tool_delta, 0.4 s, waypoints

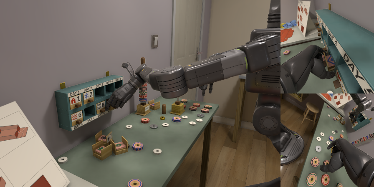R 410 367 1219, 1 100 0, -73 0 -69, 45, tips 15 6 124, 15 88 125, 6 44 74, -10 40 66, -21 39 59. L -138 347 944, -46 84 29, 52 0 85, 45, tips 15 -5 124, 14 -88 125, 7 -44 69, -10 -40 61, -21 -39 55. Base. Camera 499, 0 29 96, 100 1 0

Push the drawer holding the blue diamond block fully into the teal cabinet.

R500500500500500500501t500500500i500500500m500500500r500500500l500500500 L469509477497499505499t500499500i500499500m500500505r500500503l500500504 B500500500
